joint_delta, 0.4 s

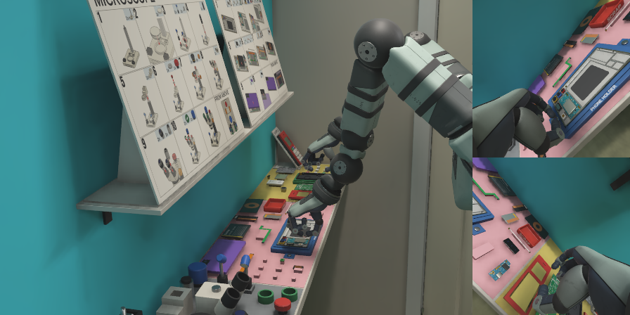R joints 137 51 41 128 51 19 -23, 471 -240 86, 0 1 -100, 100 1 0, 20, tips 14 16 91, 14 62 91, 5 36 62, -9 34 56. L joints 139 -4 29 128 32 21 26, 450 95 38, 0 1 -100, -100 -5 0, 0, tips 15 -29 91, 16 -46 92, 6 -37 54, -8 -35 48. Torso joints 671. Base. Camera 210 1266 591, 31 -91 -28, -95 -31 -5

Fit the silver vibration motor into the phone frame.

R499499500499499501500501t499499499i500500500m500500500r500500500 L431411654365655404590499t500497499i500503499m500500503r500500501 B500500500
